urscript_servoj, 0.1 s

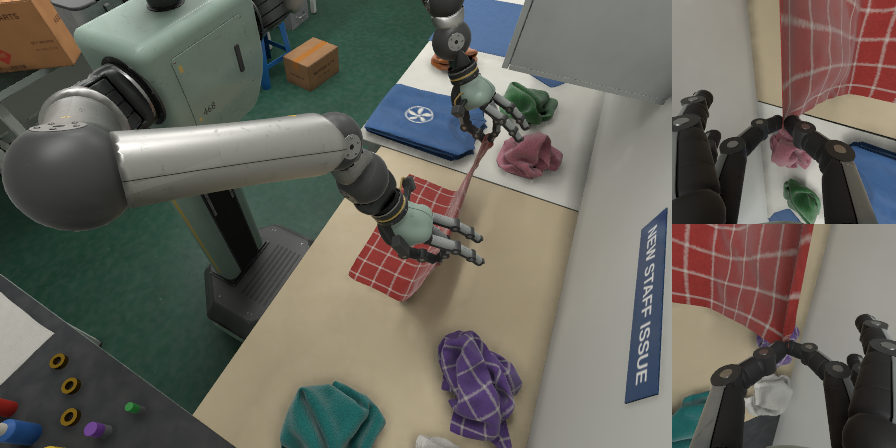R joints 119 30 -120 105 -49 -9 144, 659 -96 1017, 55 18 -81, 77 28 58, 0, tips 0 -6 142, 23 78 145, 0 6 145, -23 77 145. L joints 120 51 -121 108 -56 -11 139, 653 273 1016, 57 -5 -82, -82 7 -57, 0, tips 0 9 146, 23 -78 145, 0 -7 147, -23 -77 145. Torso joints 706. Base. Camera 689 -464 1592, -32 49 -81, 87 49 -4
servoj([2.0788, 0.5298, -2.1011, 1.8351, -0.8489, -0.1587, 2.5146]) # right
rq_move(255) # right
set_thumb([0.000, -0.006, 0.142]) # right
set_index([0.023, 0.078, 0.145]) # right
set_middle([0.000, 0.006, 0.145]) # right
set_ring([-0.023, 0.077, 0.145]) # right
servoj([2.0934, 0.8975, -2.1045, 1.8902, -0.9702, -0.1995, 2.4286]) # left
rq_move(255) # left
set_thumb([0.000, 0.009, 0.146]) # left
set_index([0.023, -0.078, 0.145]) # left
set_middle([0.000, -0.007, 0.147]) # left
set_ring([-0.023, -0.077, 0.145]) # left
set_torso([0.706])
set_base([0.000, 0.000, 0.0000])

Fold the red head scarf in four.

servoj([2.0445, 0.5162, -2.1118, 1.7897, -0.8202, -0.1665, 2.4835]) # right
set_thumb([0.000, 0.012, 0.133]) # right
set_middle([0.000, -0.023, 0.125]) # right
servoj([2.0486, 0.8792, -2.1010, 1.8457, -0.9366, -0.2124, 2.4011]) # left
set_thumb([0.000, -0.018, 0.131]) # left
set_middle([0.000, 0.031, 0.122]) # left
set_ring([-0.023, -0.078, 0.145]) # left
set_base([0.000, 0.000, 0.0001])
